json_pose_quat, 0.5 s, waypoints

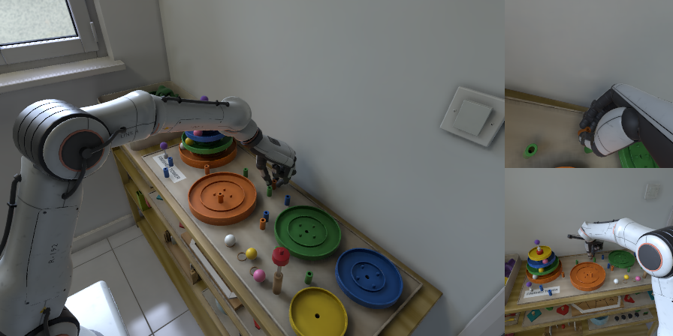R 735 126 44, 1 0 -100, 91 -42 1, 5, tips 22 52 176, 33 77 177, 9 81 178, -14 57 85, -30 58 77. Base. Camera 215 -412 663, 49 62 -61, 79 -61 2
{"arm": {"position": [0.735, 0.126, 0.044], "rotation": [0.003, 0.844, 0.537, 0.002], "gripper": 0.005, "thumb": [0.022, 0.052, 0.176], "index": [0.033, 0.077, 0.177], "middle": [0.009, 0.081, 0.178], "ring": [-0.014, 0.057, 0.085], "little": [-0.030, 0.058, 0.077]}, "base": [0.000, 0.000, 0.000]}

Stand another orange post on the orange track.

{"arm": {"position": [0.721, 0.129, 0.091], "rotation": [0.003, 0.810, 0.587, 0.001], "gripper": 0.000, "thumb": [0.021, 0.065, 0.172], "index": [0.032, 0.072, 0.176], "middle": [0.008, 0.072, 0.174], "ring": [-0.015, 0.060, 0.080], "little": [-0.031, 0.060, 0.072]}}
